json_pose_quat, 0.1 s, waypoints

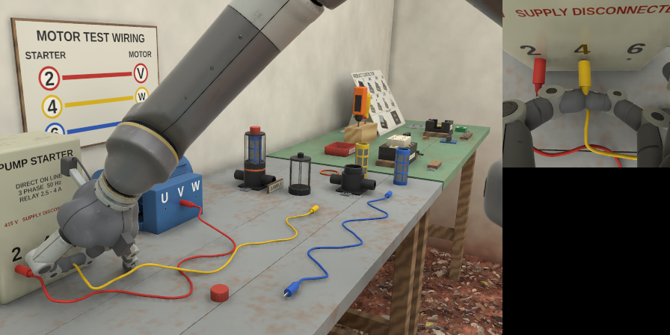R 664 462 40, 63 13 -77, 10 -99 -8, 0, tips 0 -11 154, 30 95 176, 0 5 155, -30 107 170. Base. Camera 21 794 372, 62 -75 -25, -77 -64 1
{"arm": {"position": [0.664, 0.462, 0.040], "rotation": [0.056, -0.940, -0.031, -0.335], "gripper": 0.000, "thumb": [0.000, -0.011, 0.154], "index": [0.030, 0.095, 0.176], "middle": [0.000, 0.005, 0.155], "ring": [-0.030, 0.107, 0.170]}, "base": [0.000, 0.000, 0.000]}

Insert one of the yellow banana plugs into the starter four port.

{"arm": {"position": [0.686, 0.466, 0.046], "rotation": [0.068, -0.939, -0.029, -0.336], "thumb": [0.000, 0.009, 0.141], "middle": [0.000, -0.026, 0.133], "ring": [-0.030, 0.100, 0.175]}}
